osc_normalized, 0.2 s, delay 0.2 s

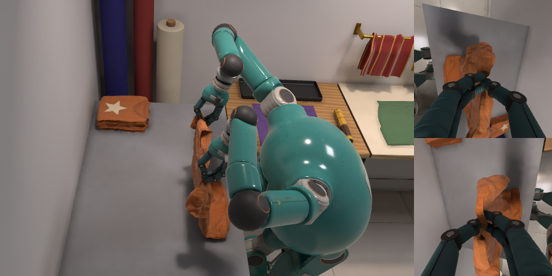R 356 -149 301, 33 1 -94, -94 -2 -33, 0, tips 0 -3 145, 12 5 146, -12 4 147. L 350 119 303, 34 1 -94, 94 1 34, 0, tips 0 6 146, 12 -4 147, -12 -4 147. Base. Camera 484 1099 1290, -9 -76 -65, -100 5 9

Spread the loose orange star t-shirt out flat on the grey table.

[0.131, 0.000, -0.120, -0.006, 0.015, 0.000, 1.00, 0.000, 0.000, 0.000, 0.000, 0.000, 0.000, 0.000, 0.000, 0.000, 0.135, 0.001, -0.114, -0.005, 0.026, 0.000, 0.99, 0.000, 0.000, 0.000, 0.000, 0.000, 0.000, 0.000, 0.000, 0.000, 0.000, 0.000, 0.000]
